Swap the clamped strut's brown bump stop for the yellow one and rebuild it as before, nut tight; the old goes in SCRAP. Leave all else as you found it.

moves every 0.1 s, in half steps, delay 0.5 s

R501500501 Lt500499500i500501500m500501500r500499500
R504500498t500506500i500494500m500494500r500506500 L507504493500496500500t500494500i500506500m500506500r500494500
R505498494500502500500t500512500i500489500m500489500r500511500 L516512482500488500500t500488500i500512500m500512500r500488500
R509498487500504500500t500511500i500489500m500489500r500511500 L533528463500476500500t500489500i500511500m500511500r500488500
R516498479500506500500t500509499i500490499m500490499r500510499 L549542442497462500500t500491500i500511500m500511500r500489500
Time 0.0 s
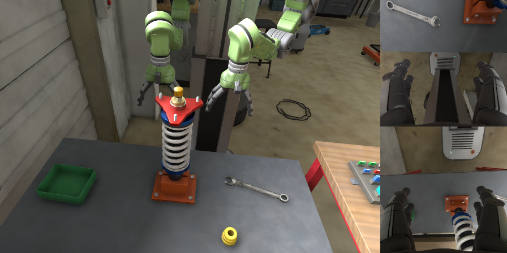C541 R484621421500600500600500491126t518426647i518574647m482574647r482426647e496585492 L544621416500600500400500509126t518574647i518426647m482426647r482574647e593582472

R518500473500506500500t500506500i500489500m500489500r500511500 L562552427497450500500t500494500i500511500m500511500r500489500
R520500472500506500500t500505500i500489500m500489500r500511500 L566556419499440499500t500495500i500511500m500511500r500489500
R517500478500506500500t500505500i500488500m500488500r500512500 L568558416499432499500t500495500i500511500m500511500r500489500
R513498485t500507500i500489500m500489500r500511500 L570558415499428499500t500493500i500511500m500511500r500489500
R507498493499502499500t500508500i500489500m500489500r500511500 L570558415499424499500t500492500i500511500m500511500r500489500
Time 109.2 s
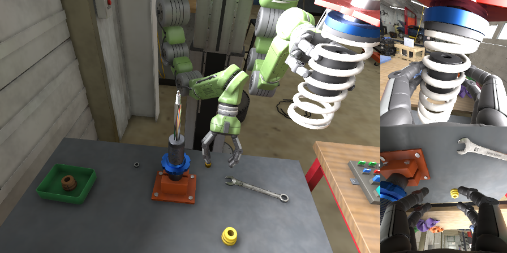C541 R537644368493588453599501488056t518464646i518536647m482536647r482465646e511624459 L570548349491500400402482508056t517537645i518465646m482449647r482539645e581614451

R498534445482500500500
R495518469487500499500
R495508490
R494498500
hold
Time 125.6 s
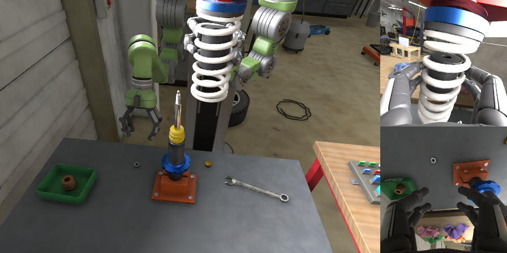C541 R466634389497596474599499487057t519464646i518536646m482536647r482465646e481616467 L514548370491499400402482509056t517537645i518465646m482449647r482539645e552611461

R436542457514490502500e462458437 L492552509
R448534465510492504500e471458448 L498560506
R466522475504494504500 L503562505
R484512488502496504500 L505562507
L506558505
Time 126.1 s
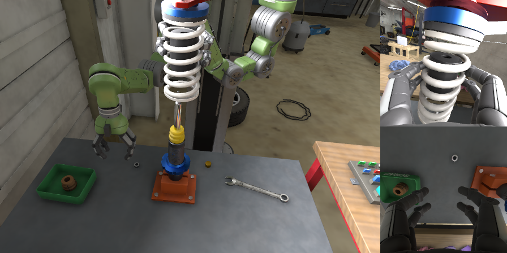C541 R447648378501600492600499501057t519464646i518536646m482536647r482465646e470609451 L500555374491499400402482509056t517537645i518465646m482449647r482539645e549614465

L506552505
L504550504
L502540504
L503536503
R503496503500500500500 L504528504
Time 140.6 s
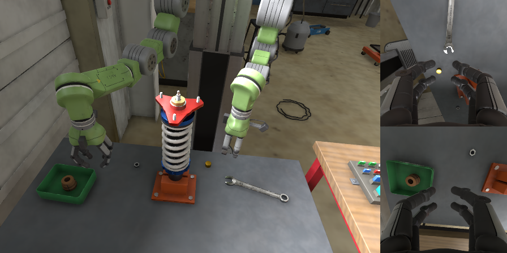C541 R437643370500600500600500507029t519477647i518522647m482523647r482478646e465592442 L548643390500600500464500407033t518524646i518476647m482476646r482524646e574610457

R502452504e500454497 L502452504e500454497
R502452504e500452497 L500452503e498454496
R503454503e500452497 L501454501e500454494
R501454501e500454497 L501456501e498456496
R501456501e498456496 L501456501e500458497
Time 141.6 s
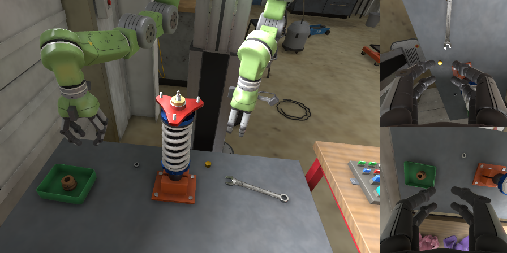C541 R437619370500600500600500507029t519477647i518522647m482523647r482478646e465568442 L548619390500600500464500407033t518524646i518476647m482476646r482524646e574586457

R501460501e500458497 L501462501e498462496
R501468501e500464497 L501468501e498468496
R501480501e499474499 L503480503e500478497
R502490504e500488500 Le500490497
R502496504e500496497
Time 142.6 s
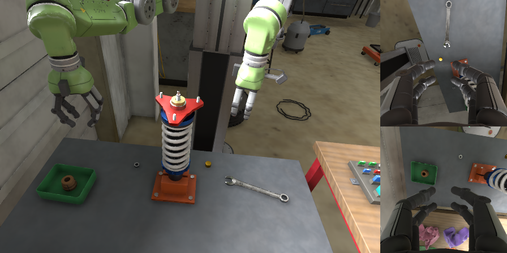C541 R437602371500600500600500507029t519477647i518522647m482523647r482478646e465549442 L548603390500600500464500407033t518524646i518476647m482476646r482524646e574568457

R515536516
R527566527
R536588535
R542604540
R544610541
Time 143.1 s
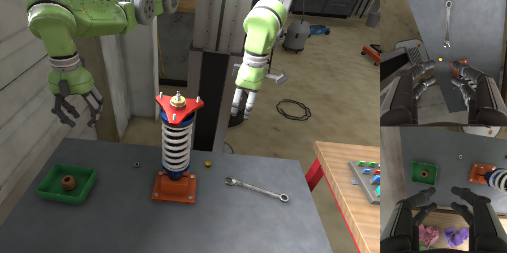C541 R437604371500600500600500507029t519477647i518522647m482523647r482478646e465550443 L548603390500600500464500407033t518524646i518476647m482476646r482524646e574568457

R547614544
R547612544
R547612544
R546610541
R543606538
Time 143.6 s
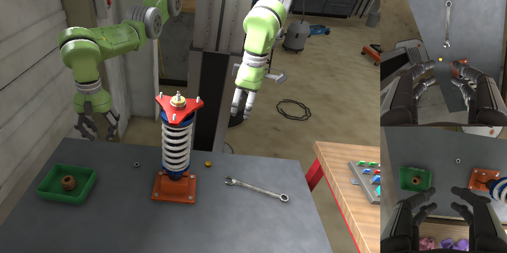C541 R445624378500600500600500507029t519477647i518522647m482523647r482478646e470563450 L548603390500600500464500407033t518524646i518476647m482476646r482524646e574568457

R537596533
R530574526 L501498501
R518548516
R509522508
hold
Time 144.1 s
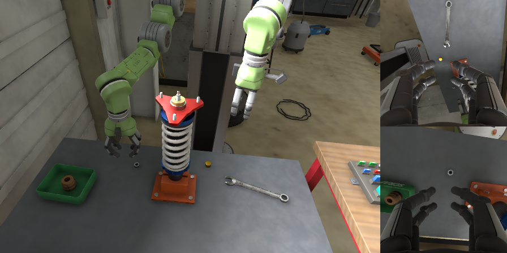C541 R457653388500600500600500507029t519477647i518522647m482523647r482478646e477579461 L548603390500600500464500407033t518524646i518476647m482476646r482524646e574568457

hold
hold
hold
hold
R499498501
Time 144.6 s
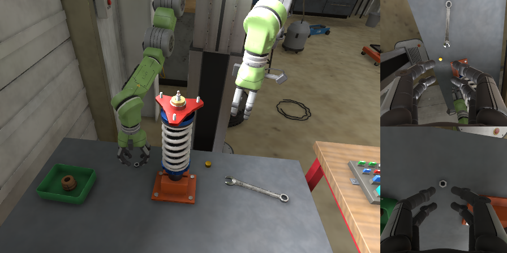C541 R462668393500600500600500507029t519477647i518523647m482523647r482478646e480584465 L548603390500600500464500407033t518524646i518476647m482476646r482524646e574567457

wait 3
R499506501500504500500
R499518501500510500500
R497532503500516500500
R497540503500516500500
R497540503500510500500
R499532501499506501500e495492482
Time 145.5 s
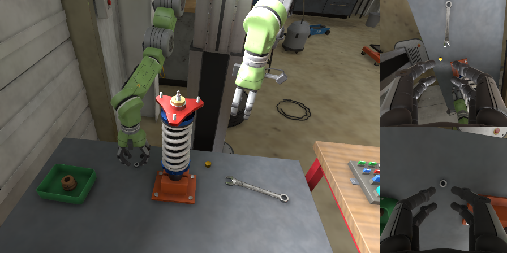C541 R462668393500600500600500507029t519477647i518523647m482523647r482478646e479584465 L548603390500600500464500407033t518524646i518476647m482476646r482524646e574567457

R499522501
R500512503
R501504501
hold
hold
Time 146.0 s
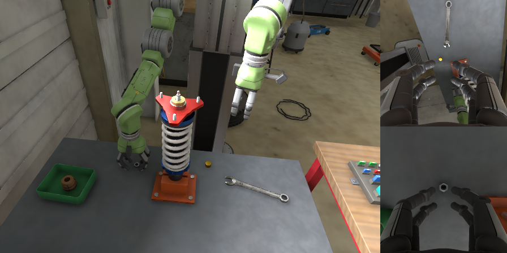C541 R461676393500600501600500496029t519477647i518523647m482523647r482478646e479584462 L548603390500600500464500407033t518524646i518476647m482476646r482524646e574567457

R500500503
Rt500504500i500497500m500497500r500502500
R503498503499498499500t500506500i500495500m500495500r500505500
R504498504t500506500
R503500503500498500500t500506500i500495500m500495500r500505500
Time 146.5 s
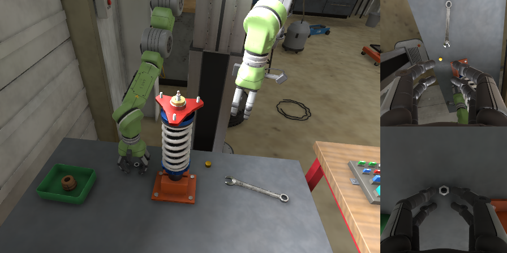C541 R461680393500600500600500495029t519477647i518522647m482523647r482478646e478583460 L548603390500600500464500407033t518524646i518476647m482476646r482524646e574567457

Rt500506500i500495500m500495500r500505500
Rt500506500i500495500m500495500r500505500
R502500504t500500499i500500499m500495500r500505500
Ri500500499m500495500r500505500
Rm500495500r500505500
Rm500495500r500505500
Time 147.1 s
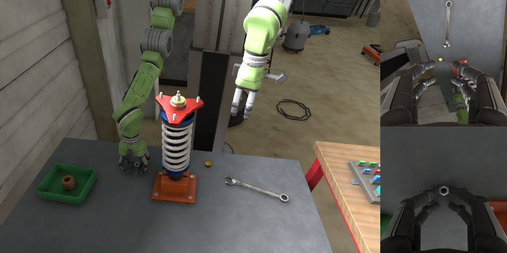C541 R461680393500600500600500497017t519485647i518518647m482517647r482483646e478584461 L548603390500600500464500407033t518524646i518476647m482476646r482524646e574567457

Rm500495500r500505500
Rm500495500r500505500
Rt500506498i500491497m500493497r500507497
Rt500512495i500482493m500485492r500515491
Rt500517492i500475489m500478486r500522486
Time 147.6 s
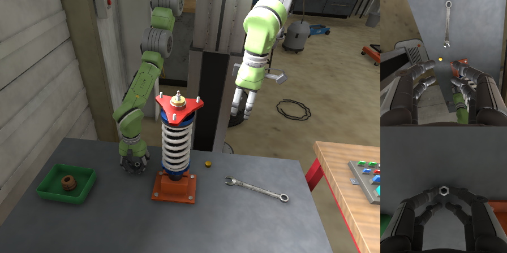C541 R461680393500600500600500497018t519484647i518518647m482510647r482490647e478584461 L548603390500600500464500407033t518524646i518476647m482476646r482524646e574567457

hold
Rm500479488r500521488
Rt500516493
hold
R501496501
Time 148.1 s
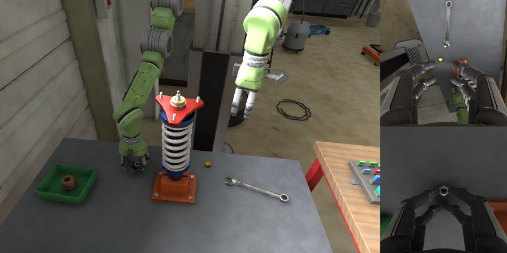C541 R461680393500600500600500497013t519486646i518516646m482505645r482495645e478584461 L548603390500600500464500407033t518524646i518476647m482476646r482524646e574567457

R501490501
R501480501
R501466501
R500452500499500499500
R497434497496498499500
R494418489493494499500
R489402479490486499500
R485392468487478499500
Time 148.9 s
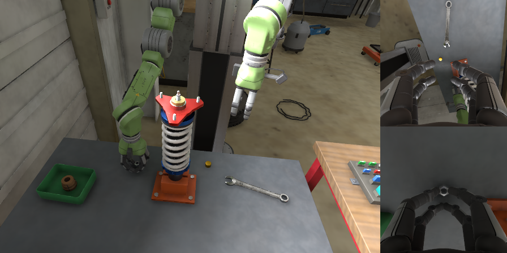C541 R461677393500600500600500496013t519486646i518516646m482505645r482495645e479584462 L548603390500600500464500407033t518524646i518476647m482476646r482524646e574567457

R482388460487468499500
R482388454490462499500
R484388451493456499500
R487388451494452498500
R494386452494448498500
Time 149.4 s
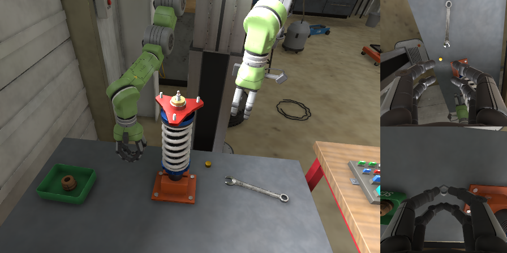C541 R459657390501600493600499503013t519486646i518516646m482505645r482495645e479583467 L548603390500600500464500407033t518524646i518476647m482476646r482524646e574567457

R499386453494446498500
R507386456497442497500
R516386458497440497500
R529386464499436499500
R539388471500434500500
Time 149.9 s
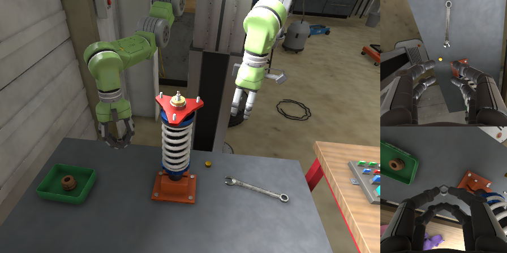C541 R455625376507599486590500544013t519486646i518516646m482505645r482495645e474571458 L548603390500600500464500407033t518524646i518476647m482476646r482524646e574567457

R553390480500434503500
R565396490500434503500
R580406504502434504500
R592416514502434507500
R601432525501436508500e552454501
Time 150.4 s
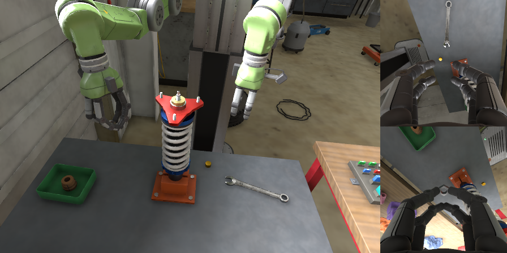C541 R460597365516598491554500584013t519486646i518516646m482505645r482495645e472551444 L548603390500600500464500407033t518524646i518476647m482476646r482524646e574567457

R604444533499440510500e557476511
R603460540498446511500e559488520
R599474542498450514500e558490528
R579492538497460513500e547506525
R553504528496472510500e532514521
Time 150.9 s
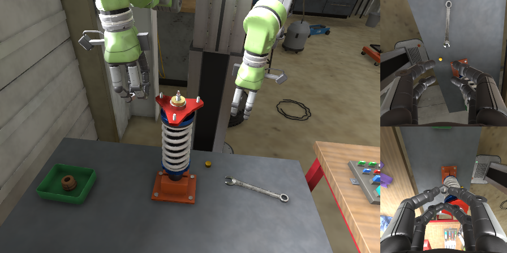C541 R481574366513599500498500600013t519486646i518516646m482505645r482495645e482532440 L548603390500600500464500407033t518524646i518476647m482476646r482524646e574567457

R525514517498486506500e516516512
R507516507500494503500
R500518503
R499516501
R497512503
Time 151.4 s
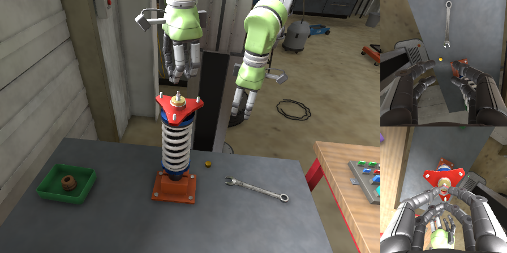C541 R503568375501600500459501591013t519486646i518516646m482505645r482495645e495532447 L548603390500600500464500407033t518524646i518476647m482476646r482524646e574567457

R499506504
hold
hold
hold
hold
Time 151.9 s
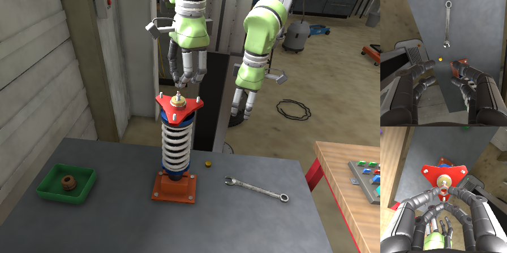C541 R504573375500600500457500590013t519486646i518516646m482505645r482495645e496534448 L548603389500600500464500407033t518524646i518476647m482476646r482524646e574567457

hold
R500500503
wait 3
R499500504
R496504504
R496506504500498500500
R497508503
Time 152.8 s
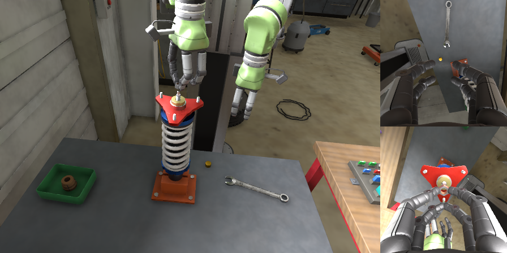C541 R504573375500600500457500590013t519486646i518516646m482505645r482495645e496535448 L548603390500600500464500407033t518524646i518476647m482476646r482524646e574567457

R500510503
R500512503
R500512503
R500510503
R500508503
R500508503
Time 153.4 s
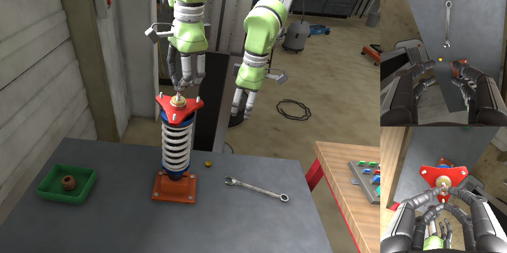C541 R503575375500600500456500590013t519486646i518516646m482505645r482495645e495537448 L548603390500600500464500407033t518524646i518476647m482476646r482524646e574567457

R500508503
R500508503
R500506503
R499506504
R499504504
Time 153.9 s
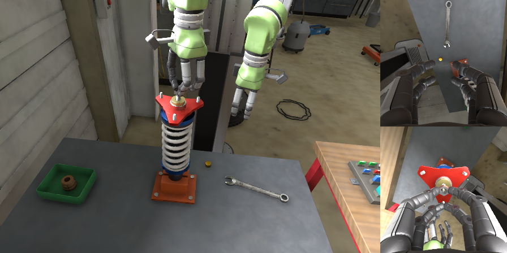C541 R503578375500600500456500590013t519486646i518516646m482505645r482495645e495539449 L548603390500600500464500407033t518524646i518476647m482476646r482524646e574567457

R499504504
R500504503
R500504503
R499502504
R499502504
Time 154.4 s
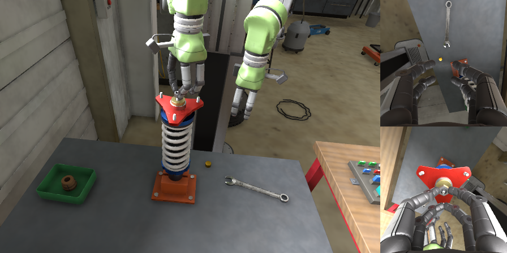C541 R503580375500600500456500590013t519486646i518515646m482505645r482495645e495541449 L548603390500600500464500407033t518524646i518476647m482476646r482524646e574567457

R497504503
hold
hold
R499500501500522500500e500500497
R501500499500548500500
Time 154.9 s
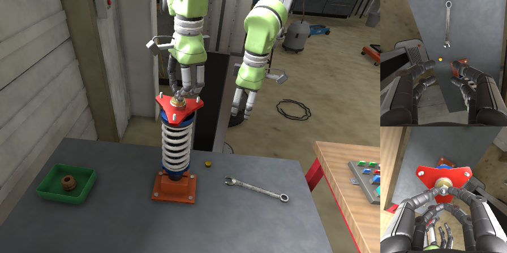C541 R503581375500600500456500590013t519486646i518515646m482505645r482495645e495541449 L548603390500600500464500407033t518524646i518476647m482476646r482524646e574567457

R501500493500578500500e502498489
R501500490500600500500e500496484
R496500489500612500500e499498483
R494500489500614500500e497498482
R491500489500612500500e495496485
R488500492499612499500e493496486
R486500495499614499500e492500488
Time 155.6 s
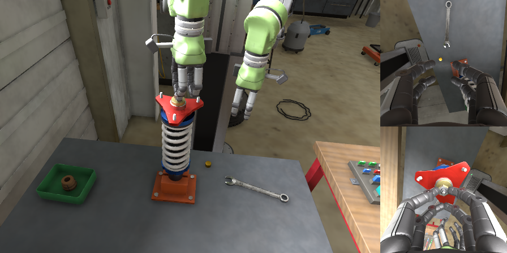C541 R504581374500600500485500599013t518486646i518515646m482505645r482495645e496541448 L548603389500600500464500407033t518524646i518476647m482476646r482524646e574567457

R484500497500614500500e492502488
R483500498500612500500e492500491
R482500503500612500500e491500495
R482500505500612500500e490502499
R482500508500614500500e492504501
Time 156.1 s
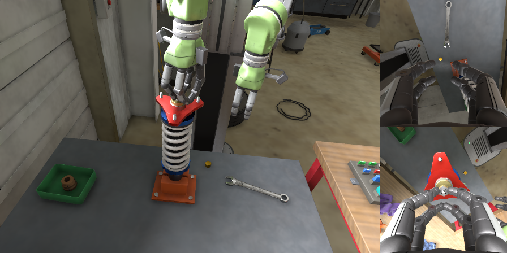C541 R502581370500600500574500567013t518486646i518515646m482505645r482495645e495540445 L548603389500600500464500407033t518524646i518476647m482476646r482524646e574567457

R484500512500612500500e492504506
R485500514500612500500e492504509
R488500516500612500500e494504510
R491500519500612500500e495506512
R494500519500612500500e497506513
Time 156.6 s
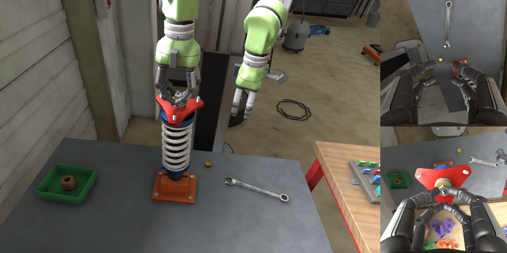C541 R498581369500600500596500474013t518486646i518515646m482505645r482495645e493540443 L548603390500600500464500407033t518524646i518476647m482476646r482524646e574567457

R498500520500612500500e499504513
R501500520500612500500e501504514
R503500518500608500500e502510510
R504500517500590500500e502512504
R504500511500566500500
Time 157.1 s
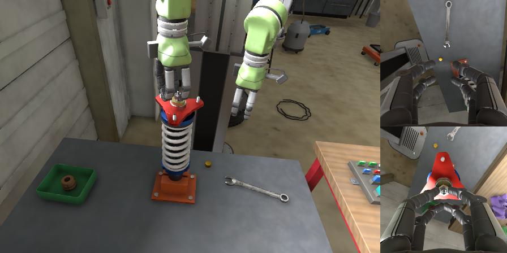C541 R495581372500600500530500405013t518486646i518515646m482505645r482495645e492541446 L548603390500600500464500407033t518524646i518476647m482476646r482524646e574567457

R502500507501536501500
R499498504501514501500
hold
R497500503
Rt500513495i499483493m500484492r500516492
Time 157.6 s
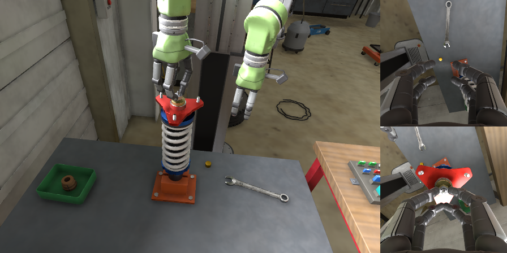C541 R496581376500600500441500419013t518486646i518515646m482505645r482495645e492543450 L548603390500600500464500407033t518524646i518476647m482476646r482524646e574567457

R497500503500498500500t500504498i500494498m500494497r500506497
R497500503500496500500t500499500i500501500m500501500r500499500
Rt500499500i500501500m500501500r500499500
Rt500498500i500502500m500501500r500499500
Rt500498500i500502500m500502500r500498500
Rt500495500i500505500m500507500r500493500
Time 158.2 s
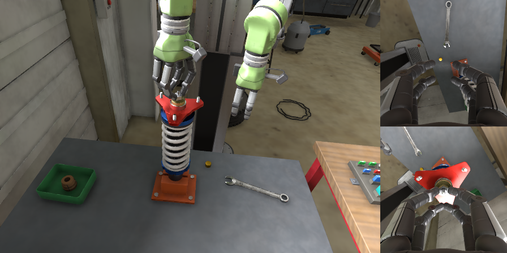C541 R496581377500600500429500430014t518486646i518515646m482505646r482494645e492544450 L548603390500600500464500407033t518524646i518476647m482476646r482524646e574567457

Rt500494500i500506500m500513500r500488500
R500498503499496499500t500496500i500503500r500488501
R497498500499478499500t500499500m500508501
R494498498500452500500t500501500
R494498492500420500500
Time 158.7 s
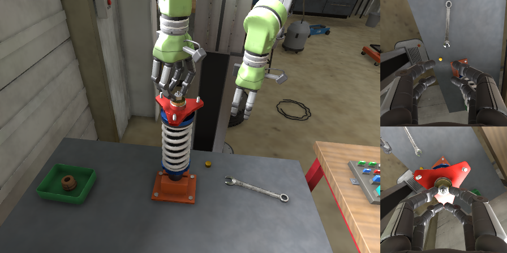C541 R496581377500600501430500429021t518482646i518519646m482509646r482491646e492544450 L548603390500600500464500407033t518524646i518476647m482476646r482524646e574567457

R495498488500394500500m500501500
R498498485500382500500
R500498484500378500500
R505498486499378499500e503486484
R509498487499378499500e503494484
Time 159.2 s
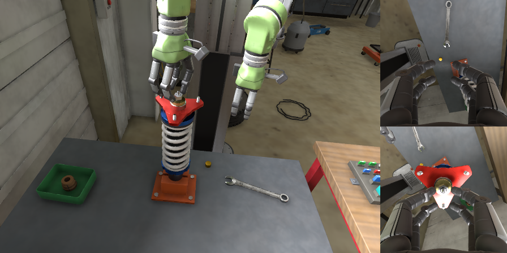C541 R495581376500600500448500415028t518478646i518522646m482521647r482479647e492543450 L548603390500600500464500407033t518524646i518476647m482476646r482524646e574567457

R512498489497378500500e506498484
R515498492499378501500e508498485
R517498496500378500500e508498488
R518498497500378500500e508500491
R519498503499378499500e508502497
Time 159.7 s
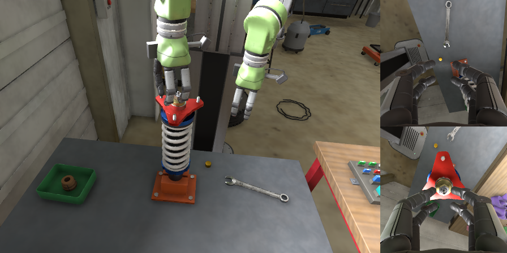C541 R495581372500600501549501413028t518478646i518522646m482521647r482479647e492537447 L548603390500600500464500407033t518524646i518476647m482476646r482524646e574567457

R519498506499378499500e507500501
R516498512500378500500e507500504
R514498515499378501500e506502505
R511500518500378500500e505506510
R508500518500378500500e502506510
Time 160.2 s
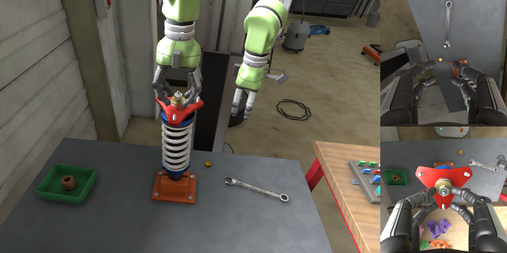C541 R500581369500600500599500514028t518478646i518522646m482521647r482479647e494537444 L548603390500600500464500407033t518524646i518476647m482476646r482524646e574567457

R506500521500378500500e501504511
R503498521500378500500e498504514
R497498521500378500500e497504513
R493498520500378500500e495504512
R487498518500378500500e494502510
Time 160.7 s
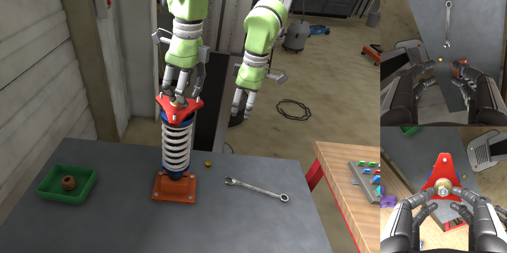C541 R503581372500600500544500590028t518478646i518522646m482521647r482479647e495537446 L548603390500600500464500407033t518524646i518476647m482476646r482524646e574567457

R487500515500382500500e492502509
R488500511500402500500e493504505
R491498508500428500500
R495498506500460500500
hold
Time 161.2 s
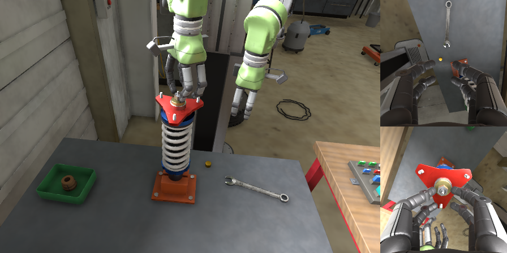C541 R502581377500600500432500573028t518478646i518522646m482521647r482479647e495539451 L548603390500600500464500407033t518524646i518476647m482476646r482524646e574567457

R499500501500498500500
hold
hold
R500498503500502500500t500503500i500498500m500497500r500503500
R500496503500504500500t500505500i500493500m500495500r500505500
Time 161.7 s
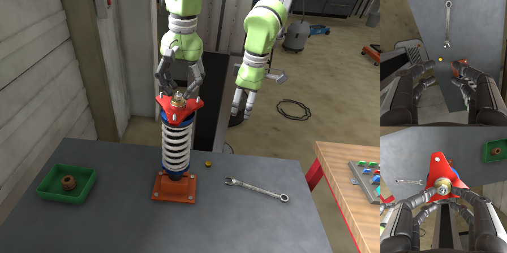C541 R500581378500600500404500527028t518479646i518522646m482521647r482479647e494539453 L548603390500600500464500407033t518524646i518476647m482476646r482524646e574567457

Ri500491500
Rt500505500i500496500m500495500r500505500
Rt500499500i500496500m500495500r500505500
R500498503t500504498i500496498m500495498r500505498
Rt500511495i500486494m500487494r500513494
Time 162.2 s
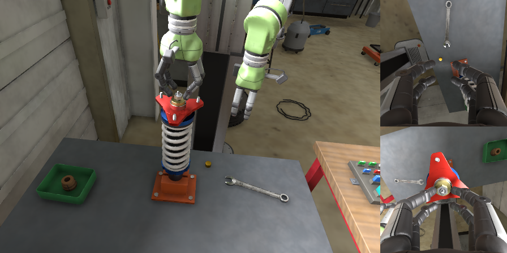C541 R500581378500600500404500528025t518480646i518521646m482520647r482480647e494539453 L548603390500600500464500407033t518524646i518476647m482476646r482524646e574567457

R500500503500504500500t500517493i500478490m500480490r500520490
R504498501500522500500t500517493i500478490m500482491r500518491
R507498501500546500500t500517493i500478489
R511498496500580500500i500478490
R512498492500606500500
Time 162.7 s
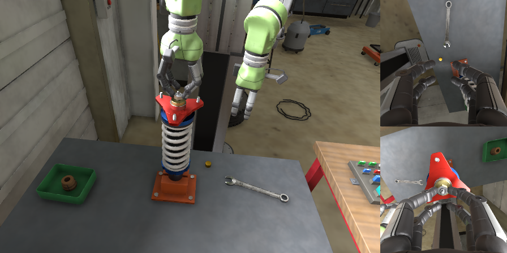C541 R500581378500600500404500529016t518483646i518515646m482512646r482488646e494538453 L548603390500600500464500407033t518524646i518476647m482476646r482524646e574567457

R511498488500620500500e506510481
R509498487500622500500e506498481
R505498486500622500500e503494481
R500498484500622500500e502496480
R495498485500624500500e499496480
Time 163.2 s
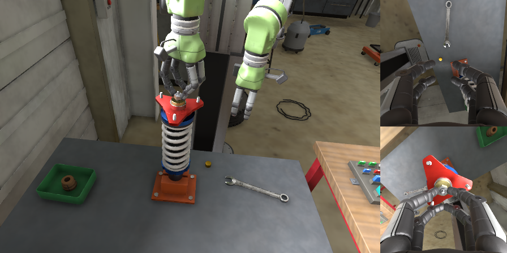C541 R503581377500600500431500573013t518484646i518514646m482506642r482495642e495541450 L548603390500600500464500407033t518524646i518476647m482476646r482524646e574567457

R491498486499624501500e497496482
R487498488499622501500i500477489e496496483
R484498491500622500500e495496485
R481498494500624500500e492498488
R480498498500624500500e492500491
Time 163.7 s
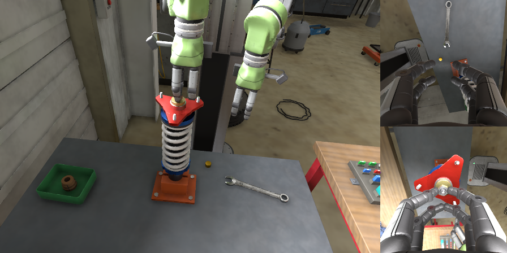C541 R504581373501600500522500598013t518485646i518514646m482506642r482495642e496541447 L548603390500600500464500407033t518524646i518476647m482476646r482524646e574567457

R479498503500622500500e491500495
R479498506500622500500e490500499
R481498510500622500500e492500503
R482498514500622500500e492502506
R486498519500622500500e493502507
